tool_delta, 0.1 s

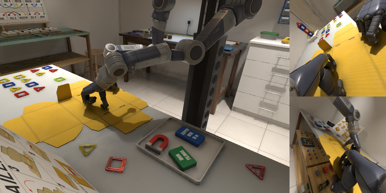R -139 415 845, 14 93 -34, 1 -35 -94, 30, tips 16 16 107, 16 78 108, 6 44 74, -10 40 66, -22 39 60. L -195 409 673, -2 100 0, 91 2 -41, 30, tips 16 -16 107, 16 -78 107, 6 -44 74, -10 -41 66, -22 -39 60. Base. Camera 1209, 1 47 88, 100 -3 0

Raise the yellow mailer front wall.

R487516490507499503499t501500500m500500500r500500500l501500500 L502503515500501501501t497501501i499500500m500500500r500501500l500500500 B500500500
